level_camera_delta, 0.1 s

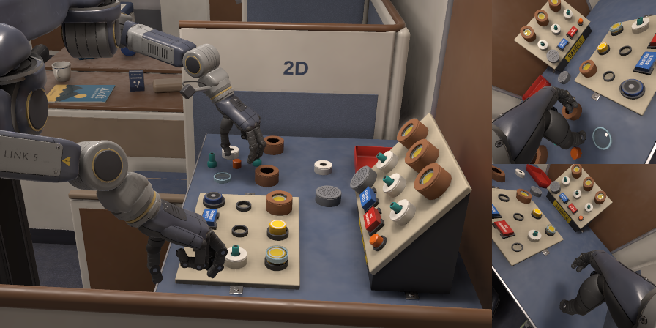R -94 568 747, 0 100 0, 96 0 27, 68, tips 15 5 124, 24 88 126, 6 88 126, -10 40 66, -22 39 59. L -13 625 1276, -1 100 1, -87 -1 49, 50, tips 15 -14 125, 24 -79 125, 6 -80 125, -10 -41 65, -22 -39 59. Base. Camera 699, 0 46 89, 100 0 0

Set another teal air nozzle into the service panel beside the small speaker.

R500500500500500500501t500500500i500500500m500501500r500500500l500500500 L520500543500518500499t499500500i500500500m500500500r500501501l500500500 B500500500
